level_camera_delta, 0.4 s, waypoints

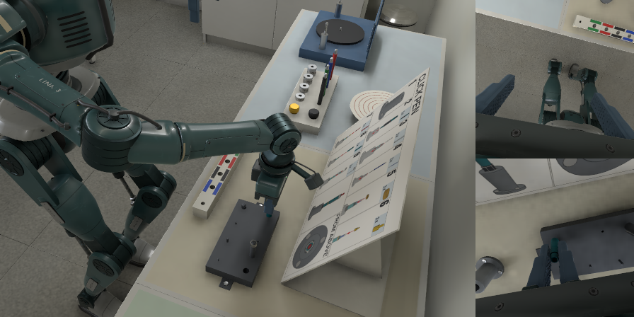R 99 744 608, 0 100 1, -35 1 -94, 12. L -56 465 962, 0 100 0, -35 0 -94, 110. Base. Camera 803, 3 70 71, 100 -4 0

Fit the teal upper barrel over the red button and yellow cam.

R501455509500501500488
